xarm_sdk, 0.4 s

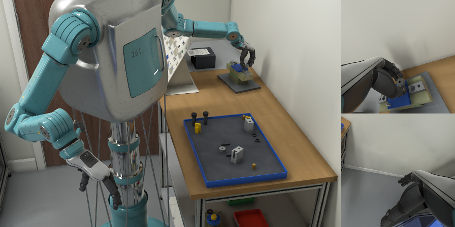R 286 -482 1093, 0 0 -100, 100 0 0, 96, tips 15 -12 123, 21 106 124, 4 106 125. L 212 739 960, 0 -1 -100, -33 -94 1, 26, tips 16 -27 124, 24 -68 126, 7 -68 125. Base. Camera 910 -1150 1888, -44 73 -52, 86 51 -1
right.set_servo_cartesian([286.4, -482.0, 1093.4, -180.0, 0.0, 90.0])
right.set_gripper_position(850)
right.move_thumb(15.0, -12.0, 123.1)
right.move_index(21.2, 105.6, 124.3)
right.move_middle(4.0, 106.3, 125.3)
left.set_servo_cartesian([212.2, 739.1, 959.7, 179.7, -0.2, -19.5])
left.set_gripper_position(228)
left.move_thumb(15.7, -27.0, 124.3)
left.move_index(23.6, -67.9, 125.5)
left.move_middle(6.7, -67.7, 124.8)
base.move(0.0, 0.0, 0.0)

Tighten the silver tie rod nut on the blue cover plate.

right.set_servo_cartesian([286.7, -482.1, 1093.3, -180.0, 0.0, 90.0])
left.set_servo_cartesian([213.7, 740.9, 960.2, 180.0, 0.3, 34.8])
left.set_gripper_position(243)
left.move_thumb(15.7, -25.9, 124.3)
left.move_index(23.5, -67.8, 125.5)
left.move_middle(6.7, -66.9, 124.8)
base.move(0.0, 0.1, 0.0)
